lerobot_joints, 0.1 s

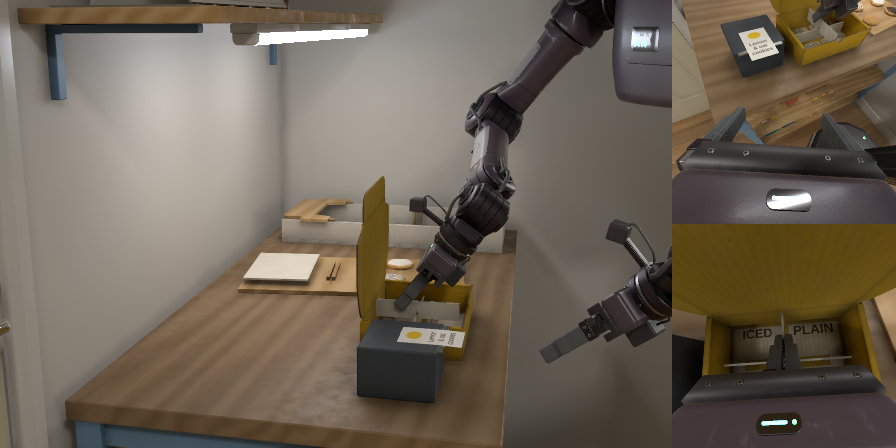R joints 28 29 -70 89 5 -81 -84, 513 -146 53, 50 -36 -79, -59 -81 0, 2. L joints 12 65 -46 98 -32 12 -147, 445 206 98, 32 -69 -65, -91 -41 -2, 110. Torso joints 906. Base. Camera 1147 1045 509, -38 -89 -23, -92 40 0
{"right_j1.pos": 28.2, "right_j2.pos": 28.9, "right_j3.pos": -69.9, "right_j4.pos": 89.2, "right_j5.pos": 5.2, "right_j6.pos": -80.5, "right_j7.pos": -83.5, "right_grip.pos": 2, "left_j1.pos": 12.4, "left_j2.pos": 65.1, "left_j3.pos": -45.8, "left_j4.pos": 98.1, "left_j5.pos": -32.1, "left_j6.pos": 12.1, "left_j7.pos": -147.2, "left_grip.pos": 100, "t1.pos": 906.0, "forward.pos": 0.0, "left.pos": 0.0, "turn_left.pos": 0.0}

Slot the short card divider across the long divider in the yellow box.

{"right_j1.pos": 28.3, "right_j2.pos": 28.5, "right_j3.pos": -70.3, "right_j4.pos": 88.1, "right_j5.pos": 5.4, "right_j6.pos": -79.8, "right_j7.pos": -83.2, "right_grip.pos": 0, "left_j1.pos": 12.5, "left_j2.pos": 65.1, "left_j3.pos": -45.9, "left_j4.pos": 98.1, "left_j5.pos": -32.2, "left_j6.pos": 12.1, "left_j7.pos": -147.3, "left_grip.pos": 100, "t1.pos": 905.9, "forward.pos": 0.0, "left.pos": 0.0, "turn_left.pos": 0.0}
